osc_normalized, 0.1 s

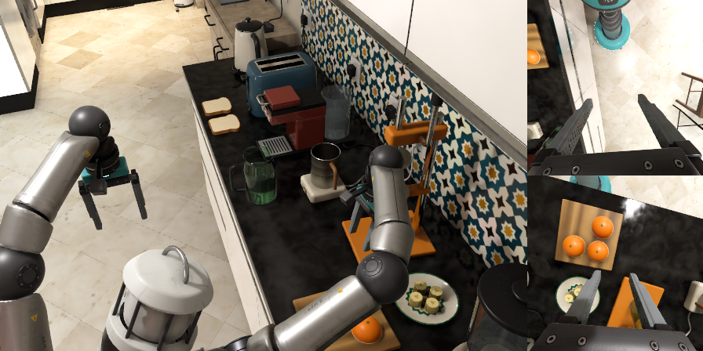R 274 -515 193, 4 17 -99, 99 12 6, 50. L 339 0 366, 0 0 -100, 0 100 0, 80. Camera -444 -113 1060, 75 -19 -64, -28 -96 -5

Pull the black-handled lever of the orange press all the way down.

[0.001, -0.105, -0.080, 0.002, -0.032, -0.174, -0.25, 0.000, 0.000, 0.000, 0.000, 0.000, 0.000, -1.00]
